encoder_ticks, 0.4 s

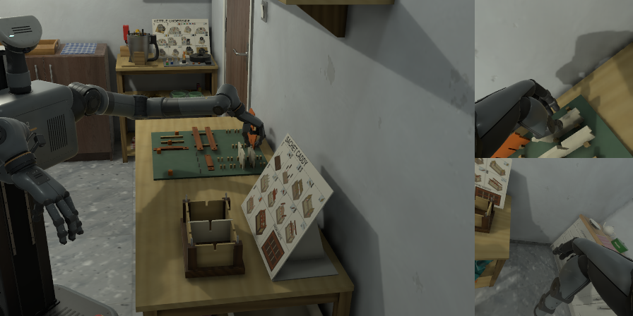R joints 25 65 5 124 62 -98 35, 534 -336 274, 0 0 -100, 100 0 0, 96, tips 17 -13 122, 29 106 123, 6 107 125, -18 107 121. L joints -6 68 17 89 48 -68 33, 487 685 104, 1 0 -100, -77 -63 -1, 16, tips 16 -30 124, 25 -63 125, 6 -63 125, -13 -40 67. Torso joints 540. Base. Camera 1363 -1011 879, -45 80 -40, 87 49 2
2335,2789,2101,3460,2756,936,2449,96,17,-13,122,29,106,123,6,107,125,-18,107,121,1980,2819,2244,3063,2599,1278,2419,16,16,-30,124,25,-63,125,6,-63,125,-13,-40,67,540,0,0,2048

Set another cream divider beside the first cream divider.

2335,2789,2101,3460,2755,936,2449,96,17,-13,122,29,106,124,6,107,125,-18,107,121,1979,2804,2228,3055,2584,1299,2420,17,17,-30,124,25,-64,125,6,-63,125,-13,-40,67,540,0,0,2048
